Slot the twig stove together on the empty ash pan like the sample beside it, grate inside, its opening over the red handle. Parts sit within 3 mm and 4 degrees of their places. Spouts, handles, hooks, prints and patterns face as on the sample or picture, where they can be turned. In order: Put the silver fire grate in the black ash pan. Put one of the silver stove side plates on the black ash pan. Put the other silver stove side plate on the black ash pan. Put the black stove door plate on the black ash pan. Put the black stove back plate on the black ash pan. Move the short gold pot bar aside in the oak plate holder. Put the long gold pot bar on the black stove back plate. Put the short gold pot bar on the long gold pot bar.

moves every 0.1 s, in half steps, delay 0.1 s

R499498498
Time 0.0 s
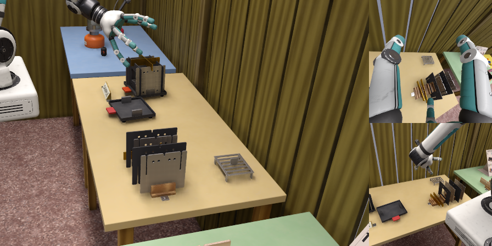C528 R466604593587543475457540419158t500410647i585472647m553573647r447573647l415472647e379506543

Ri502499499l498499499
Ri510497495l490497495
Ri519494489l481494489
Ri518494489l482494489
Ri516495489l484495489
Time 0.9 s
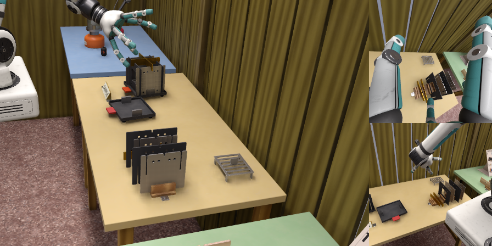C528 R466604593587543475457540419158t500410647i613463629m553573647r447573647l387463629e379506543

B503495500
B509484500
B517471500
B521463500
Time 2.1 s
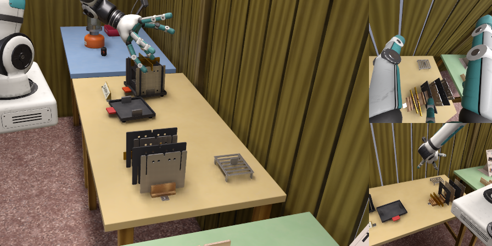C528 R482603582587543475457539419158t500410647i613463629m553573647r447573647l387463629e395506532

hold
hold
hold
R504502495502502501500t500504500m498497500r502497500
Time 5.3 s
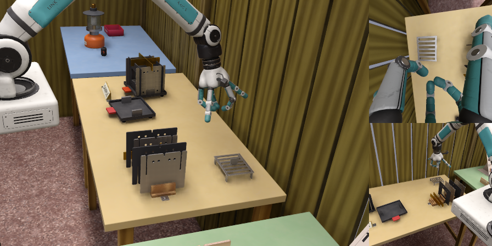C528 R538650559521597488429524566016t500481633i613463629m508512633r491512633l387463629e446532535

R537540481516530511500t500501499m500499499r501499499
R537542481516530511500t500503498i499501501m498497498r502497498l501501501
R537544481516530511500t500503500i500500499m501500500r500500499l500500499
R534544483515530513500t500503499i499500500m499499499r501499499l501500500
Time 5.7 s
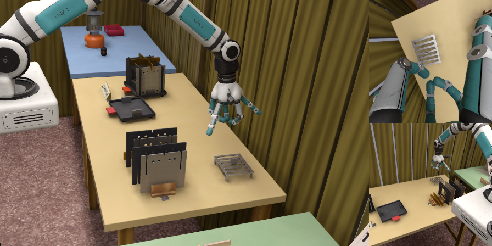C528 R546660556510599496445509583012t500484632i612464630m508510632r492510632l388464630e457544532

R532546484513530512500t500504498i495501504m498497498r502497498l505501504
R527548485511530512500t500500501i501500499m501501501r499501501l499500499
R522546488511528512500m501502501
R515546490508520509500
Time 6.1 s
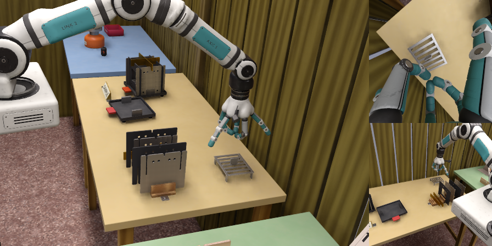C528 R553671553500600504465496594011t500486632i611464630m508510632r492510632l389464630e465559529

R508546494505512506500
R502536499
R501520498
R498508499501500498500
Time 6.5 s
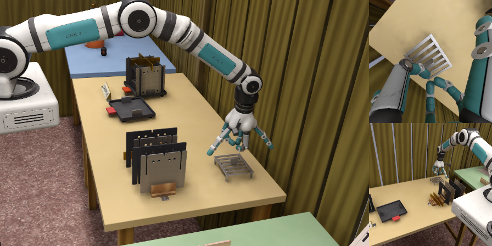C528 R554679553498600506471493595013t500486633i612464629m509512633r491511632l388464629e468567529

hold
hold
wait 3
R497496497
hold
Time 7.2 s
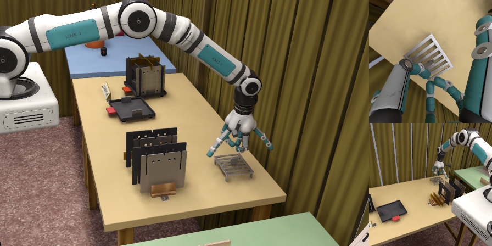C528 R554679553498600507471493595013t500486633i612464629m509512633r491511632l388464629e468566529

R497496497
hold
hold
R498508499
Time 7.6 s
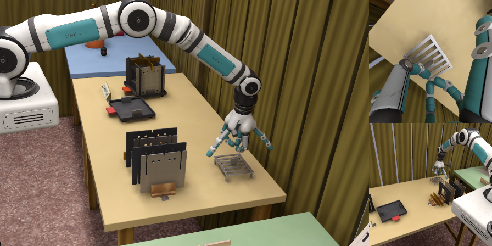C528 R554679552498600507471493595013t500486633i612464629m509512633r491511632l388464629e468566529

R498520499
R498534499
R500544500500502500500
R500544500
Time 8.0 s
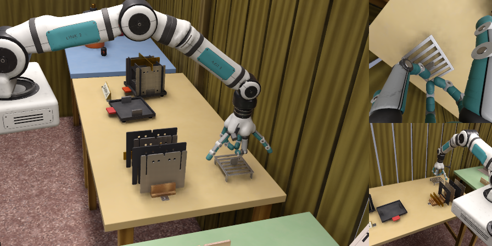C528 R554685552498600507471493595013t500486633i612464629m509512633r491511632l388464629e469571529

R498540499t500502500m499499500r501499500
R498530499t500505500m497496500r503496500
R496522499t500505500
R498510499t500505500m497496500r503496500
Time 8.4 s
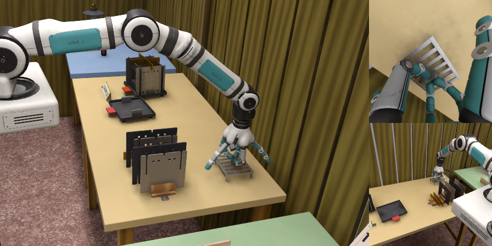C528 R554694553498600506472493596008t500489633i612464629m507510633r492510633l388464629e470577529

R499502498t500505500m497496500r501500500
Rt500500499
Rt500507494i499500501m495494494r505494494l501500501
Rt500514486i497501503m491488486r510488487l503501503
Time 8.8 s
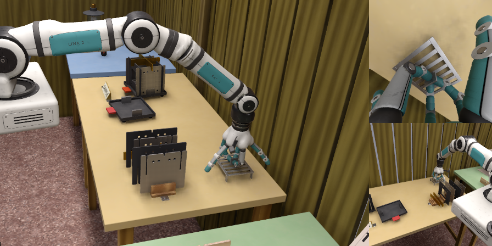C528 R554695552498600507472493596005t500491633i612464629m506508634r493509634l388464629e470577529

Rt500519481i495501504m489485481r512484482l505501504
R498496499i494502505r512485483l506502505
R498486499502500501500i494502505m489484482r512484483l506502505
R496474501i494502505l506502505
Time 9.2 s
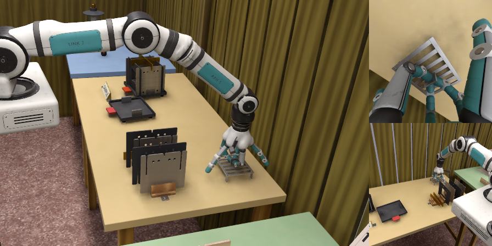C528 R553695552498600507472493596003t500492632i607465633m506508633r494508632l393465633e470577529

R487456511502500501500t500518482i494502504l506502504
R474444526i494502504r511484483l506502504
R454450545500498500500i494502504l506502504
R434464564500496500500i494502504l506502504
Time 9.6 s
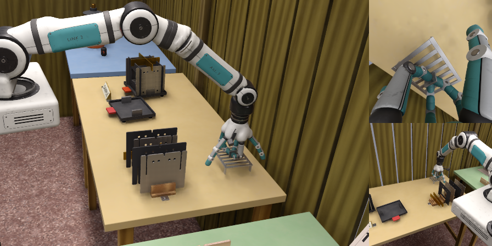C528 R550685557498600508472492596003t500492632i600467638m506508633r494508633l400467638e467565532

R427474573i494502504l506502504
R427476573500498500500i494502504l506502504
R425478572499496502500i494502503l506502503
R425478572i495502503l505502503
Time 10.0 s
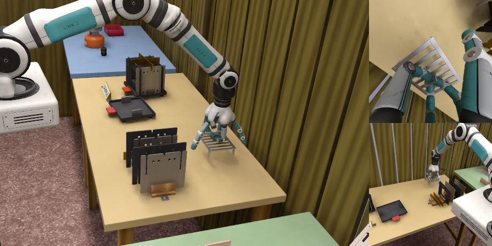C528 R534680573498600508469492595003t500492632i594470643m506508633r494508633l406470643e459553540

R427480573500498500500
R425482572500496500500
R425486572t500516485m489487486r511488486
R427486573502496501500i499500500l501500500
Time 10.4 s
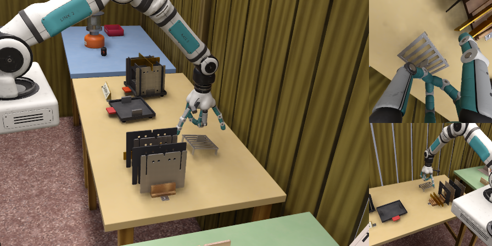C528 R517676590498600507467493594000t500495630i590471645m505505631r494505630l410471645e451546549

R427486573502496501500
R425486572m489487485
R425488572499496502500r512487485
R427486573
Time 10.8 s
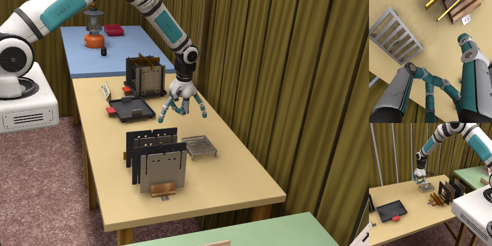C528 R501674607498600507465492593000t500496630i589471645m505505631r494505631l411471645e442542557

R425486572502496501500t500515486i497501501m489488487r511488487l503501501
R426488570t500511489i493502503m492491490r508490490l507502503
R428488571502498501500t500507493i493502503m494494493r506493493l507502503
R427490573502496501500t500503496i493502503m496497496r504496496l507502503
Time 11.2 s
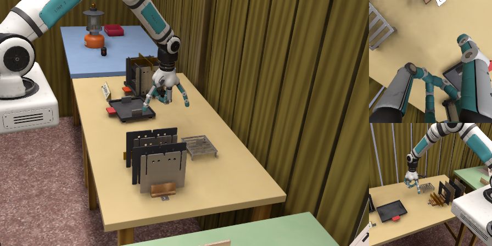C528 R484672623497600507463492592000t500496630i585472647m505505631r494505631l415472647e433540564

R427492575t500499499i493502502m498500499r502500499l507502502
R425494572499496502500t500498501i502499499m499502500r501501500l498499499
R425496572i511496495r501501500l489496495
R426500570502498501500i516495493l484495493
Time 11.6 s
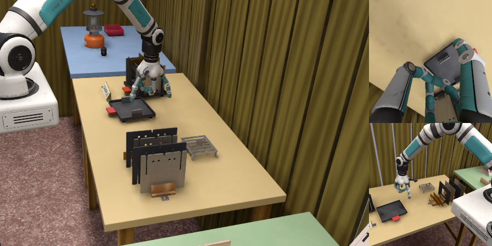C528 R468670641497600507460492591001t500493631i581474648m506506632r493506632l419474648e425542572

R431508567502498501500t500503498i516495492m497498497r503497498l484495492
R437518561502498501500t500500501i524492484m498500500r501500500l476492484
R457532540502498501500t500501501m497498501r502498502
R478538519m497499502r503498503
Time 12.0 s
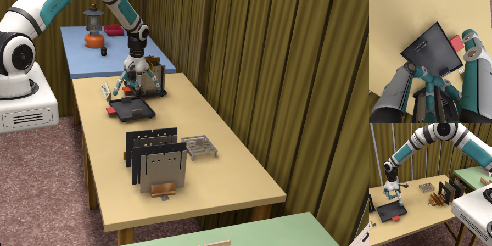C528 R453674656497600507459492591001t500493631i604466636m507507633r493506632l396466636e420548580

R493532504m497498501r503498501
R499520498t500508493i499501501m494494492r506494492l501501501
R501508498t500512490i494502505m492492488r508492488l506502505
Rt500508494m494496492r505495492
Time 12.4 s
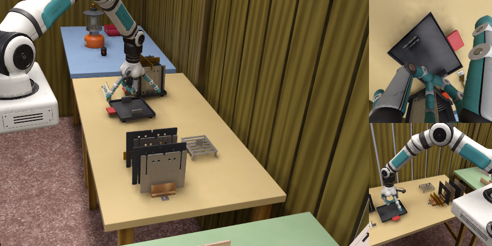C528 R452680657496600508459491591000t500494632i611464630m506505634r494505633l389464630e420552582

Rt500502498i494502505m497499497r503499497l506502505
Rt500500499i494502505m498500499r502501499l506502505
R502498494t500499500i496502503m498501499l504502503
R508498488t500496500i501500499m500503499r500503499l499500499
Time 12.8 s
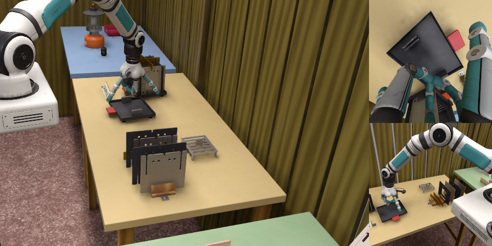C528 R452681657496600508458491591000t500495631i604466637m506507633r493506633l396466637e420552582

R522496475t500492501i508498494m502506500r498506500l492498494
R536496460500502500500t500491501i510497492m503507500r497507500l490497492
R549496445
R561496434500502500500i503499497m501502500r499502500l497499497
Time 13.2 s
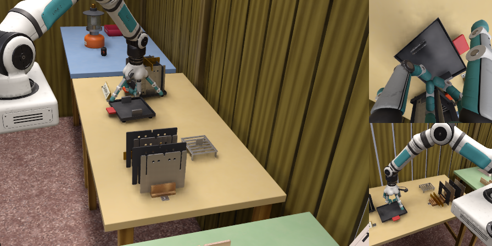C528 R458680651496600508459491591013t500486632i611464631m508512633r491512632l389464631e424550578

R569496426
R570496424498502499500m500499500
R570494424i502499498l498499498
R570496424499502498500
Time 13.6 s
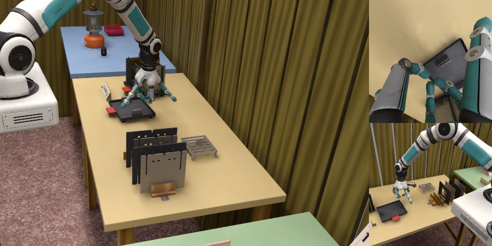C528 R474680635496600507460492591016t500485632i611464631m509513633r490513632l389464631e432546570

R570498424499504498500
R572496425t500501500i501500499m499499500r501499500l499500499
R572496425500502500500
R570496424
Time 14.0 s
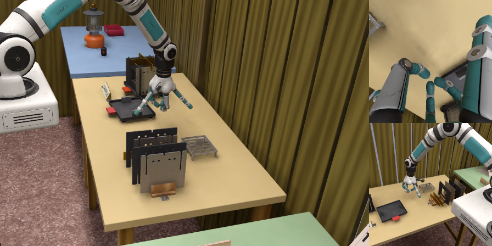C528 R490680618497600507462492592015t500485632i613464630m509513633r491512632l387464629e440545562

R570496424498502499500i501499499l499499499
R572498425498504499500i502499498
R572500425
R570500424500502500500i501500499
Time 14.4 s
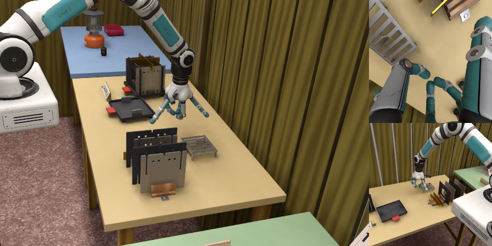C528 R506679602497600507464493593013t500486632i613463629m508512633r491512632l387463629e448547554

R567502426
R564504429
R554512443499502498500
R534526462
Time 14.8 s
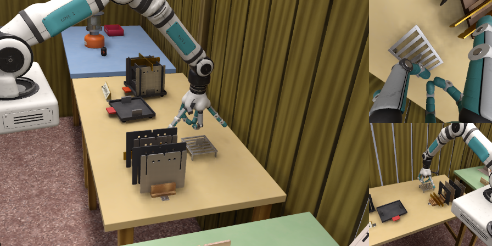C528 R521681586497600507465492593013t500486632i613464629m508512633r491512632l387463629e455551546

R516532482
R504526493
R499514498
hold
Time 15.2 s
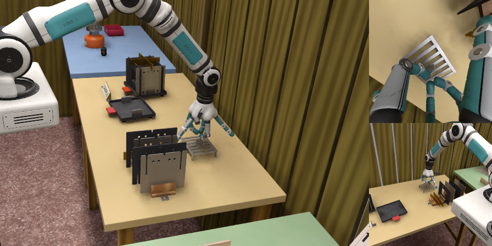C528 R524687583497600506465493594013t500486632i613463629m508512633r491512632l387463629e458555546

hold
R499506498
R500516500502500501500
R500524500
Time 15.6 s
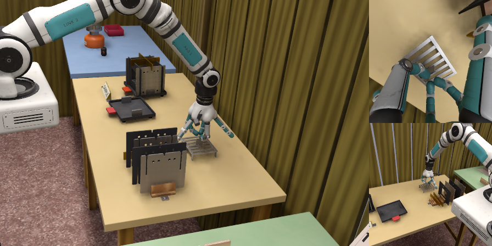C528 R524689583498600506465493594013t500486632i613463629m508512633r491512632l387463629e458557546

R499528498t500501500m499498500r501499500
R499524498t500505500m497496500r503496500
R499516498
R499506498t500505500m497496500r503496500
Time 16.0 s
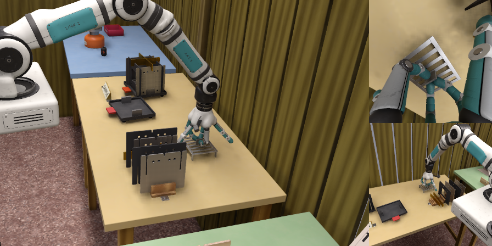C528 R524694583497600507465493594008t500488632i613463629m507510633r492510633l387463629e460561547

Rt500505501m497495500r503496500
Rt500499500m499499499r501499499
Rt500506493i497501503m495494493r505494493l502501502
Rt500514486i494502505m491488486r509489487l505502504
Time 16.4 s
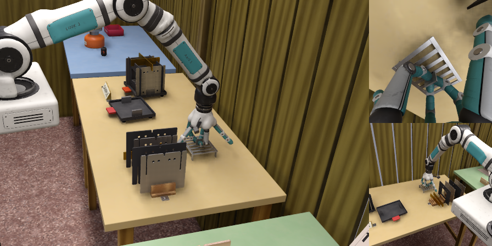C528 R524695583497600507465493593004t500491633i613463629m506508634r493508634l387463629e460561547

Rt500519482m488485483r512485483l507503506
Rt500518483i494502505l506502505
Ri494502505l506502505
R501496498i494502505m489484483r511484483l506502505
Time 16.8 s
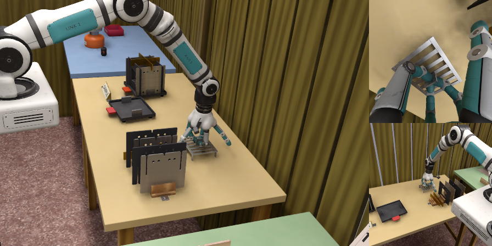C528 R524695583497600507465493593003t500492632i606466635m506508633r494508632l394466635e460561547

Ri494502504l506502504
Ri494502504l506502504
Ri494502504l506502504
Ri494502504l506502504
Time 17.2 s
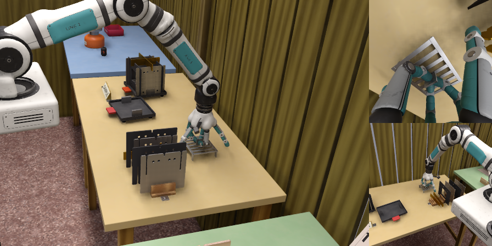C528 R524695583497600507465493593003t500492632i599468640m506508633r494508632l401468640e460561547

hold
R499490498
R501480498502500501500
R494464505
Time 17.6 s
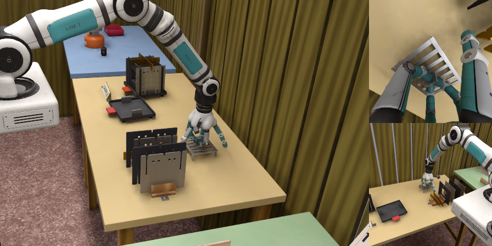C528 R524694583497600507465492593003t500492632i594470643m506508633r494508632l406470643e460560546

R481446515
R460444536
R440456558500498500500
R428466571
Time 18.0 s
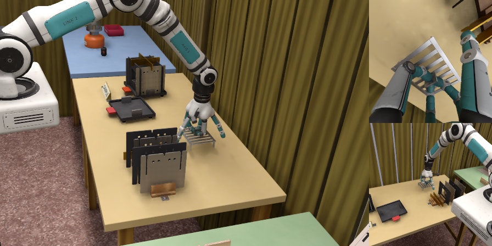C528 R518684589497600508465492593003t500492632i594470643m506508633r494508632l406470644e453550549

R425470574499498502500
R425474574501496502500
R425476574502496501500
R423478574
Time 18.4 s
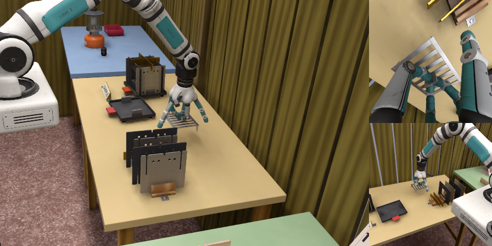C528 R502678606497600508463492593003t500492632i594470644m506508633r494508632l406470644e444545557

R422478575500498500500m490484483r510483482
R422480575500496500500
R425480574
R425482574501496502500
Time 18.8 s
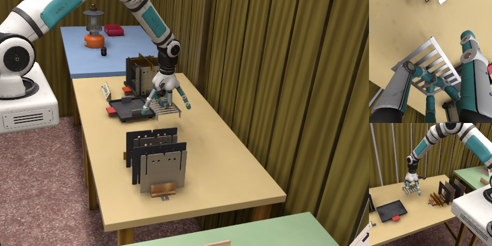C528 R484674624497600507461492592003t500492632i594470644m506508633r494508632l406470644e434542565

R423484574
R423486574500496500500
R424488576
R425496574502498501500
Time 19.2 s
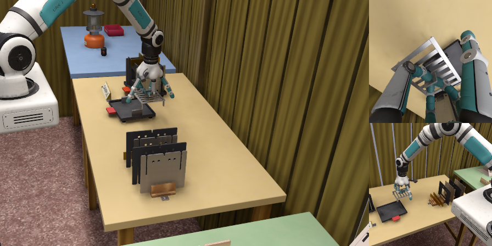C528 R467672641497600507459492591003t500492632i594470644m506508633r494508632l406470644e425543573

R428504571502498501500
R441518554502498501500
R466534532502498501500
R486538513
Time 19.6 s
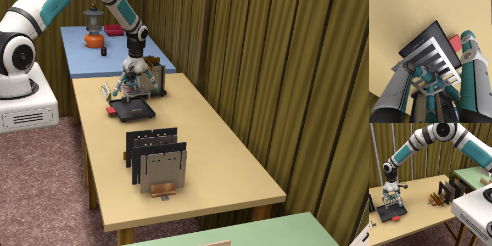C528 R453675655496600507457492590003t500492632i594470644m506508633r494508632l406470644e420549580

R496528501
R499514498
hold
Rm491484484r510482481
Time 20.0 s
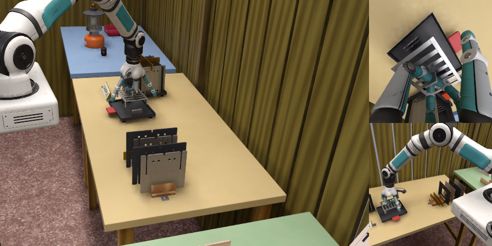C528 R452681657496600508457491590003t500492632i594470644m506508633r494508632l406470644e420552582

hold
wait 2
R499504498
R499514498499500502500
R499522498
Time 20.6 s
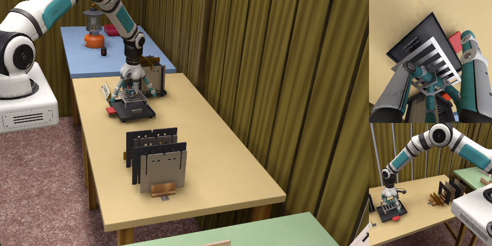C528 R452683657496600508457491590003t500492632i594470644m506508633r494508632l406470644e421554582

R499526496
R499526496
R499522498
R499518498
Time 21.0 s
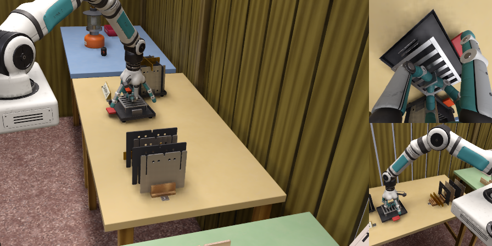C528 R452689656495600507457491590003t500492632i594470644m506508633r494508632l406470644e422558584

R499512498
R499504498
hold
R499498498
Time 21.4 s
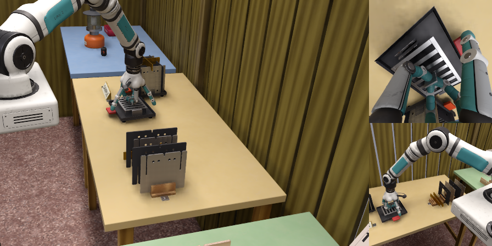C528 R452691657495600508457491590003t500492632i594470644m506508633r494508633l406470644e422559584

hold
Rt500514488m493487489r508486486
Rt500505497m498495497r503494496
R499496498t500499500m500501500r500501500
hold
Rt500499500m500501500r500501500
Rt500499499m500501499r500501499
Rt500497499m501502499r499502499
Rt500496499m502503499
Rt500497500i503499498r499502500l497499498
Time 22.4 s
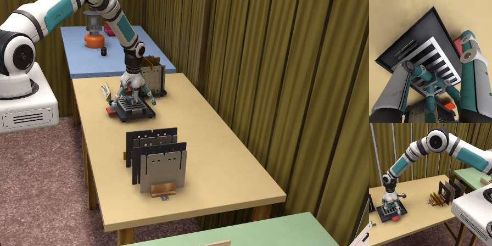C528 R452691657495600507457491590008t500489631i594470644m507510633r492510632l406470644e422559584

R501496496t500498501i510497493l490497493
R501486496i511496493l489496492
R499474496t500499501i511496492l488496492
R502456486i510496492l489496492
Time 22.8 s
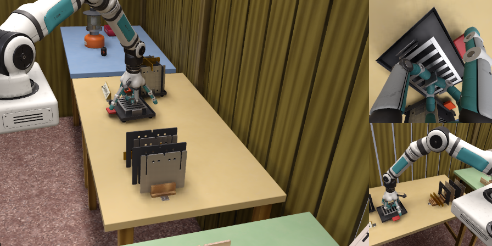C528 R452689657495600507457491590013t500486632i603467638m509512633r492511632l397467637e421557584

R506442473501500498500i508497493l492497493
R515446442
R523460413499502498500l498499498
R527470399497504497500l496499496
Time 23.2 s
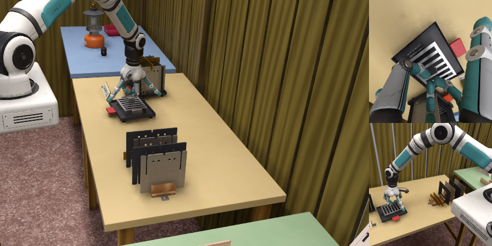C528 R455679647496600508457491590013t500486632i611464631m509512633r492512633l391464632e422544576

R527472399497504497500l496499496
R525474399495504496500i501500499
R525476399495502494500l497499497
R527476399495502494500
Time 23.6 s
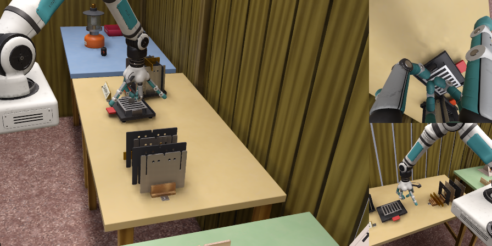C528 R461673625499600505460495591013t500486632i611464630m509512633r492512633l390464631e423532564

R527476398495504496500i502499498
R527478398494504498500
R527478399495504496500
R525478399495502496500i501500499
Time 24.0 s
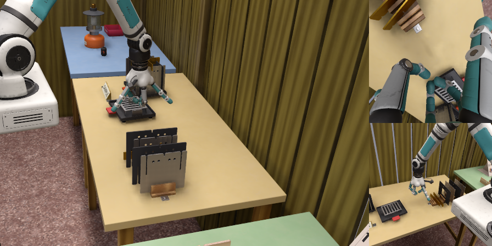C528 R467669603502600502462499593013t500486632i612463630m509512633r492512633l388464630e424524553

R525478399494502498500
R527478398494504498500
R527478398494504498500
R527478399494504498500i502499498
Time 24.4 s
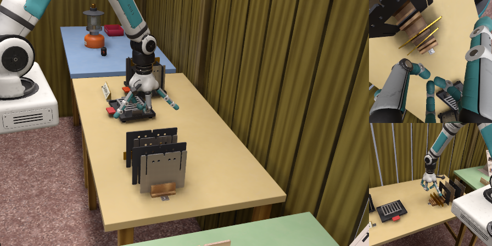C528 R473664580504600499464502593013t500486632i611464631m509512633r492512633l388464630e424518541

R527478399492504498500
R527480398492504500500
R527482398494504500500i501500499
R526484401494504500500
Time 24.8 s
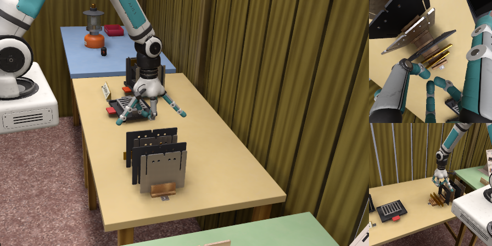C528 R479660557504600494467507594013t500486632i613463629m509512633r492512633l388464630e424514530

R524488409494502500500
R517506432496502501500
R510522457496502501500
R504526480
